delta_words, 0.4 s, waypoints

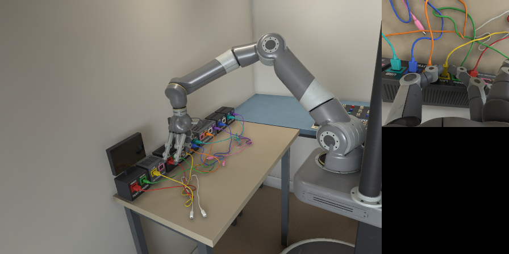R -102 584 1097, -2 100 -4, -47 -4 -88, 8, tips 0 -17 175, 30 126 156, 0 15 177, -30 121 160. Base. Camera 653, -5 40 92, 99 13 0

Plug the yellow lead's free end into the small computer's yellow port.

R left 8 down 1 away 7 tipaway 0 close 8t500529485i500500500m500456472r500506494 B500500500
